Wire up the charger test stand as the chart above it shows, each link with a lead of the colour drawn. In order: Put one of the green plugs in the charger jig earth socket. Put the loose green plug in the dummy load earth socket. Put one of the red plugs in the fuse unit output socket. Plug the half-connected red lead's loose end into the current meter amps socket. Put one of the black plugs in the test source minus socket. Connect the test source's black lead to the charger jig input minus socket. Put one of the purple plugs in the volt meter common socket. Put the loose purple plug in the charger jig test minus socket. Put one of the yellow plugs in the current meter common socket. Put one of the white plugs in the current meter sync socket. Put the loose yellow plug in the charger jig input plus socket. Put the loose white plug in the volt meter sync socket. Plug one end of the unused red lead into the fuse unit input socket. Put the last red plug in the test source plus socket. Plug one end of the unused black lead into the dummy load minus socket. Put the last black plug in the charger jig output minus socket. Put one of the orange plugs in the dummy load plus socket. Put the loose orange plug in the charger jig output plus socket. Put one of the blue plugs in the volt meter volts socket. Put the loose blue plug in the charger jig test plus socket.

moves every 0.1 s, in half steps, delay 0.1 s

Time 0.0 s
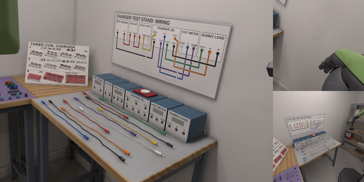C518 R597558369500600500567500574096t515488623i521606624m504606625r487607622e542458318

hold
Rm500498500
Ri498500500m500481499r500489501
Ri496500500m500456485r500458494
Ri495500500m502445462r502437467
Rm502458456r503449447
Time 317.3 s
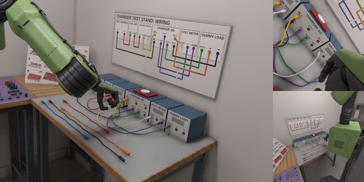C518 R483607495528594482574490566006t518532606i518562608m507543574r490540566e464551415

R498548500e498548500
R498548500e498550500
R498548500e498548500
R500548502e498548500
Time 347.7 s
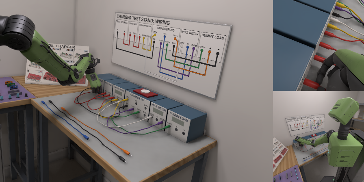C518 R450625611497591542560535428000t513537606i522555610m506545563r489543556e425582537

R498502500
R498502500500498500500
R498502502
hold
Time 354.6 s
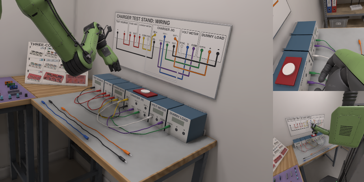C518 R488570545532576557551537422006t518532606i518563608m506544574r490540566e451550470

B500500415
B500500416
B500500418
B500500421
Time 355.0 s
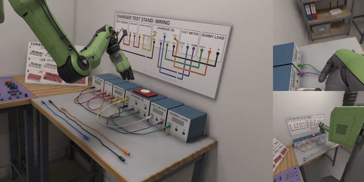C518 R506570511544576548531537413006t518532606i518563608m506544574r490540566e452550447

B500500426
B500500433
B500500441
B500500449
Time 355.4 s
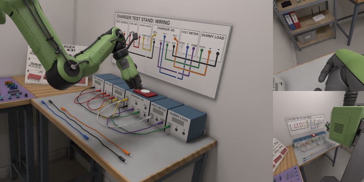C518 R514570480553576539513537408006t518532606i518563608m506544574r490540566e449550428

B500500459
R500498502 B500500469
B500500480
R500500502500498500500 B501500491
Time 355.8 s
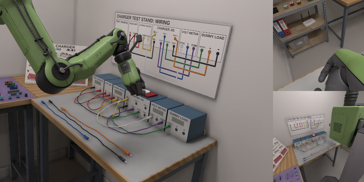C518 R516569465556576533504538407006t518532606i518563608m506544574r490540566e446550420

R500500502 B508500494
B522500489
R503500505 B538499479
B550499471
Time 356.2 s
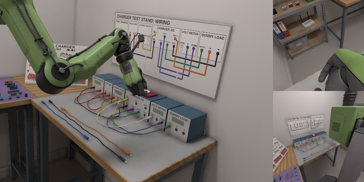C518 R520569465557575532502538407006t518532606i518563608m506544574r490540566e450550422

R509506506 B556498469
B555499470
B547499474
B533499482
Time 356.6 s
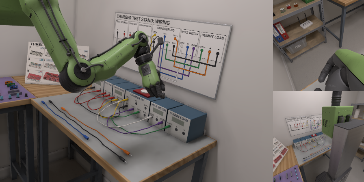C518 R538570468559576527494537407006t518532606i518563608m506544574r490540566e462550430

R495496497 B515500490
hold
hold
hold
